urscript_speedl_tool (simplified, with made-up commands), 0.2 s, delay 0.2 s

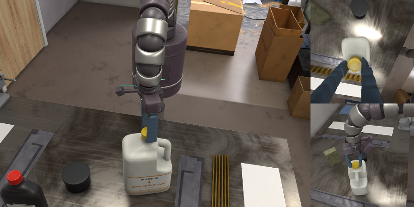R 5 767 744, 0 100 2, -25 -2 97, 50. Camera 1951, 3 66 75, 100 -5 0

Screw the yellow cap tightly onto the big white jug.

speedl(in_tool([-0.044, -0.011, 0.002, 0.03, -0.02, 1.82]), a=5)
rq_move(164)
